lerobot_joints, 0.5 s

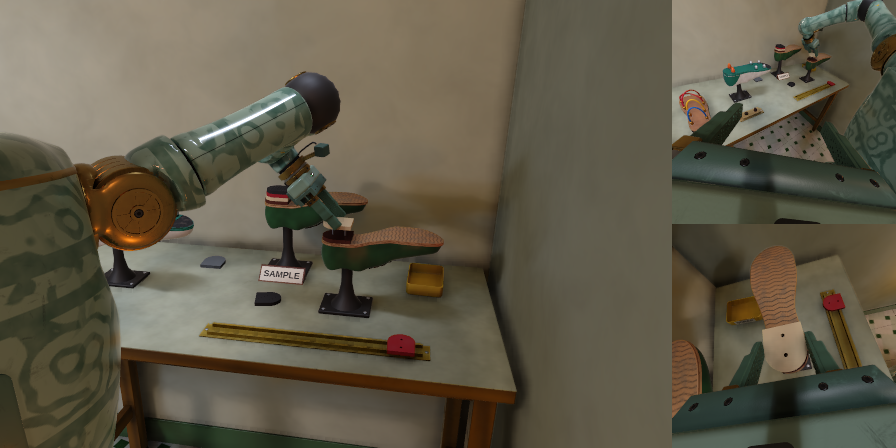R joints 9 112 -27 91 116 -112 -10, 263 -708 215, -48 -49 -73, -71 71 -1, 56. L joints 57 55 -30 128 -83 67 -51, 405 96 346, 6 -94 -33, -100 -4 -7, 110. Torso joints 283. Base. Camera -555 -99 576, 75 -56 -34, -59 -81 2
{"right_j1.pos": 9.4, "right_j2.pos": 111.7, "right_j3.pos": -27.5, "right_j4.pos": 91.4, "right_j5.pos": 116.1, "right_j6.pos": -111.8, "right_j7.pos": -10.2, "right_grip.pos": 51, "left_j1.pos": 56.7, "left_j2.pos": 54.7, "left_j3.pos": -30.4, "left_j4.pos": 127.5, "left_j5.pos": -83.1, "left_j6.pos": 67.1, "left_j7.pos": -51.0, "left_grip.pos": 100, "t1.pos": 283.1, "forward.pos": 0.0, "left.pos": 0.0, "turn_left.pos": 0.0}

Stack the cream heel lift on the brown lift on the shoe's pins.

{"right_j1.pos": 8.8, "right_j2.pos": 110.9, "right_j3.pos": -27.2, "right_j4.pos": 91.1, "right_j5.pos": 115.4, "right_j6.pos": -111.5, "right_j7.pos": -10.0, "right_grip.pos": 42, "left_j1.pos": 56.7, "left_j2.pos": 54.7, "left_j3.pos": -30.4, "left_j4.pos": 127.5, "left_j5.pos": -83.1, "left_j6.pos": 67.1, "left_j7.pos": -51.0, "left_grip.pos": 100, "t1.pos": 283.1, "forward.pos": 0.0, "left.pos": 0.0, "turn_left.pos": 0.0}
